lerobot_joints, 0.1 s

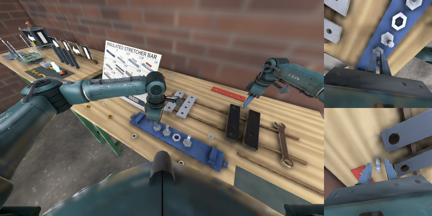R joints 84 52 -90 52 -91 85 -46, 556 -477 42, 0 -1 -100, -72 69 0, 36. L joints 81 20 -87 104 82 -92 -19, 401 22 55, 0 0 -100, -98 21 0, 10. Torso joints 375. Base. Head 0 46. Camera 110 0 454, 70 0 -72, 0 -100 0
{"right_j1.pos": 84.3, "right_j2.pos": 51.6, "right_j3.pos": -89.8, "right_j4.pos": 52.3, "right_j5.pos": -90.5, "right_j6.pos": 84.5, "right_j7.pos": -45.7, "right_grip.pos": 33, "left_j1.pos": 81.0, "left_j2.pos": 20.1, "left_j3.pos": -86.7, "left_j4.pos": 103.6, "left_j5.pos": 81.5, "left_j6.pos": -92.3, "left_j7.pos": -18.9, "left_grip.pos": 9, "t1.pos": 374.7, "forward.pos": 0.0, "left.pos": 0.0, "turn_left.pos": 0.0, "pan.pos": 0.1, "tilt.pos": 45.9}

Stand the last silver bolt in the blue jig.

{"right_j1.pos": 83.9, "right_j2.pos": 51.6, "right_j3.pos": -89.8, "right_j4.pos": 52.2, "right_j5.pos": -90.5, "right_j6.pos": 84.0, "right_j7.pos": -45.7, "right_grip.pos": 33, "left_j1.pos": 80.4, "left_j2.pos": 20.0, "left_j3.pos": -87.1, "left_j4.pos": 103.4, "left_j5.pos": 80.8, "left_j6.pos": -91.7, "left_j7.pos": -19.0, "left_grip.pos": 0, "t1.pos": 374.7, "forward.pos": 0.1, "left.pos": 0.3, "turn_left.pos": 0.0, "pan.pos": 0.2, "tilt.pos": 45.9}
